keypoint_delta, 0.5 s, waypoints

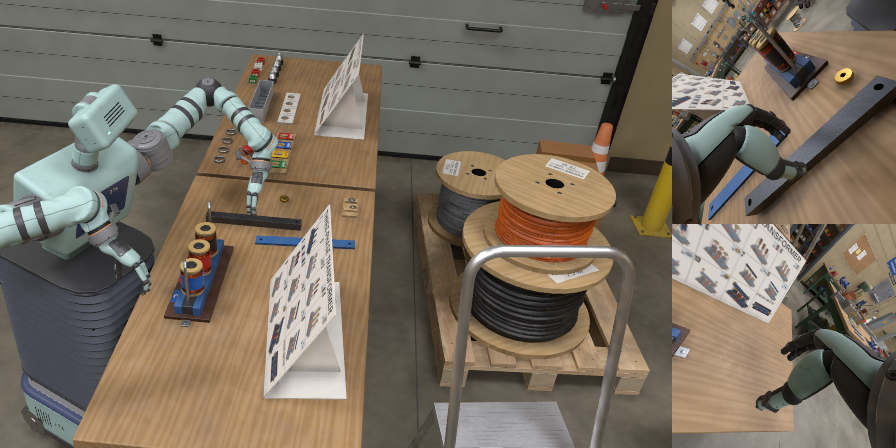R -396 1032 1199, 0 100 0, 87 0 -49, 66, tips 12 0 105, 18 79 106, 3 79 105. L -181 1202 1773, -1 100 0, 7 0 100, 44, tips 13 -11 105, 20 -68 106, 5 -68 105. Base. Camera 2085, 3 58 82, 100 -6 0

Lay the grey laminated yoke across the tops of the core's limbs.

R500500500504500498496500502t500501500i500499500m500500500 L500548498502501505500500496t500500500i500501500m500500500 B500500500
